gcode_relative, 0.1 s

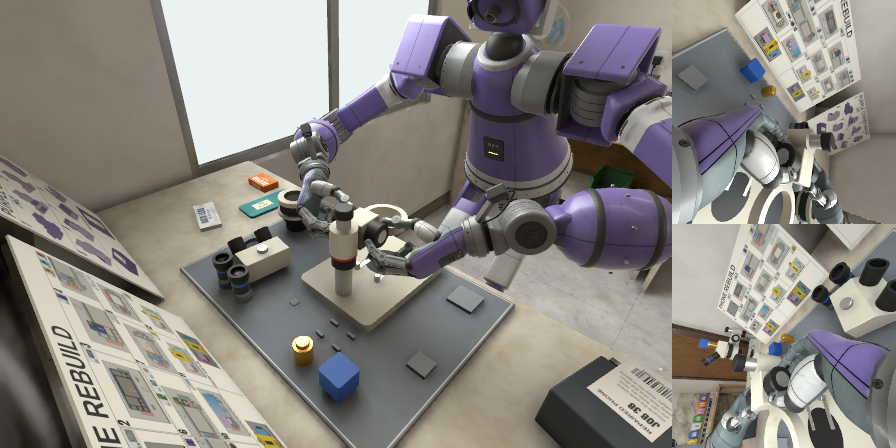R 527 -51 144, -2 100 -5, 88 0 -48, 34, tips 18 23 124, 24 72 125, 6 70 125, -10 43 56. L 522 40 150, 8 -100 -2, -80 -8 59, 33, tips 14 -24 124, 24 -71 125, 5 -72 125, -10 -43 56. Base. Camera 932 361 514, -58 -60 -55, -72 69 -1

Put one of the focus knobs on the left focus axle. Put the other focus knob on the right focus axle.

T1 G91 G1 X0.1 Y1.4 Z0.4 A0.0 B0.0 C0.0 S18.9
T2 G91 G1 X-0.1 Y-1.4 Z-0.1 A0.0 B0.0 C0.0 S18.1
